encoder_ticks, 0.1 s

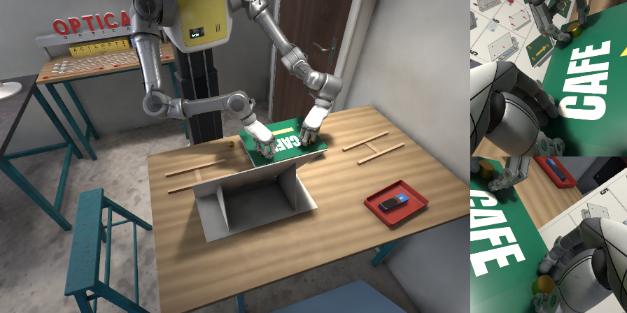R joints 39 21 -51 95 21 -70 38, 661 -15 79, 0 0 -100, 90 43 0, 26, tips 15 31 134, 25 73 135, 6 73 135, -11 43 71. L joints 35 26 -21 85 58 -77 -34, 691 182 80, 0 0 -100, -45 89 0, 25, tips 15 -29 134, 26 -71 135, 7 -69 134, -11 -43 71. Torso joints 829. Base. Camera 1281 -442 819, -63 30 -71, 47 88 -4
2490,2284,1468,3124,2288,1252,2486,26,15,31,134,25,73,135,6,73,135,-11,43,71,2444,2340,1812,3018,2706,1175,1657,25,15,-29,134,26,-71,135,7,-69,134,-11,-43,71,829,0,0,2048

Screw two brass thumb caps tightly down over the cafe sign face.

2493,2282,1468,3116,2291,1255,2484,22,16,35,133,25,72,135,6,72,135,-11,43,71,2483,2334,1810,2944,2722,1189,1624,27,15,-29,134,26,-72,135,7,-72,135,-11,-43,71,829,0,0,2048
